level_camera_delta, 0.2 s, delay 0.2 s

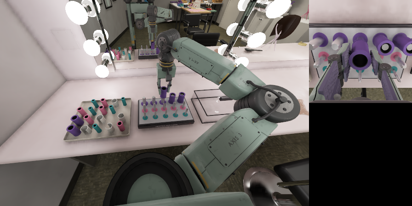R 53 385 439, 0 100 1, 99 0 10, 36. Base. Head -6 49. Camera 534, 0 75 66, 100 0 0

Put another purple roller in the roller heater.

R500543500500500500497 B500500500
